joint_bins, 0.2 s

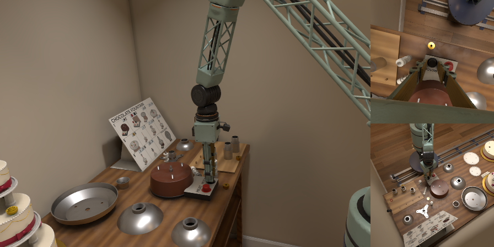R joints 26 39 122 0 18 -30, 606 -276 75, 0 0 -100, -9 100 0, 38. Torso joints 102. Camera 286 708 665, 37 -87 -33, -93 -36 -7

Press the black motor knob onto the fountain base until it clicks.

130 124 127 135 134 125 55 128
